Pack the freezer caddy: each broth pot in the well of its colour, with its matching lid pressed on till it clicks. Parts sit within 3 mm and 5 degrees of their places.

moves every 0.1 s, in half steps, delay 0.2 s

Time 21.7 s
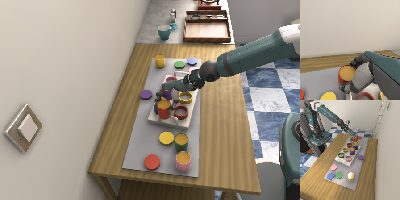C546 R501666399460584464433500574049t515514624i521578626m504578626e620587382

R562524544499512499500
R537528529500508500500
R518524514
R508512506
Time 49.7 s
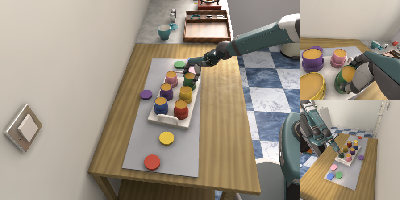C546 R531680454469594484454500589048t514515624i521577625m504578626e624587392

hold
hold
Rt500512499i500494500m500495499
Rt500504500i500498500m500498500
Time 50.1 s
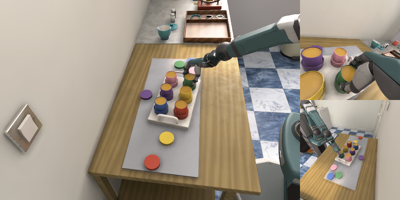C546 R531681454469594484454500589048t515515625i521578625m504578626e623587393

Rt500499500i500501500m500501500
Rt500497500i500503500m500503500
Rt500495500i500505500m500505500
Rt500485499i500515499m500515499
Rt500488500i500512500m500512500
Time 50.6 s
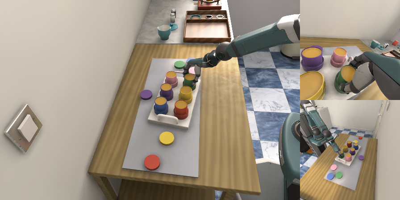C546 R531681454469594484454500589052t515513625i522579626m504580626e623587393

Rt500493500
Rm500502500
hold
R500498500
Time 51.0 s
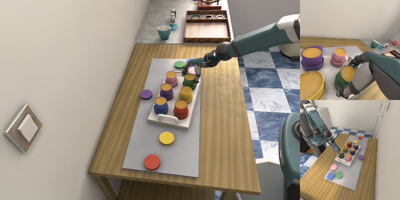C546 R531681454469594484454500589078t515500625i522593626m504593626e623587393

R500486500i499500500
R500470503500498497500
R503452519503496494500
R505444541506494489500
R508460566511488482500
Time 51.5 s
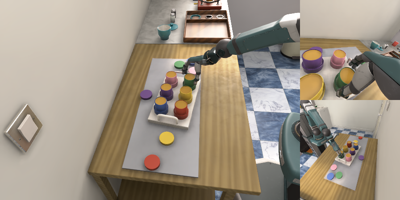C546 R531677455471594484453500588078t515500625i521593626m504593626e624587392

R512486581514482477500
R513502588515480475500
R513504586517478480500
R513506583518476481500
